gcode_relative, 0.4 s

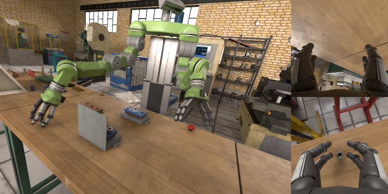R 763 -366 42, 43 -25 -87, -50 -87 0, 38, tips 18 -27 147, 18 27 146, -18 27 146, -18 -27 146. L 589 290 130, 46 9 -88, -41 90 -13, 126, tips 18 75 147, 18 -75 147, -18 -74 147, -18 74 146. Base. Camera 1145 196 375, -93 -22 -30, -27 95 13

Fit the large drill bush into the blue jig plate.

T1 G91 G1 X-0.9 Y0.6 Z-3.9 A0.0 B0.0 C0.0 S28.0
T1 M100 (thumb) 0.0 6.2 0.0
T1 M100 (index) 0.0 -5.8 -0.1
T1 M100 (middle) 0.0 -3.9 -0.2
T1 M100 (ring) 0.0 4.3 -0.1
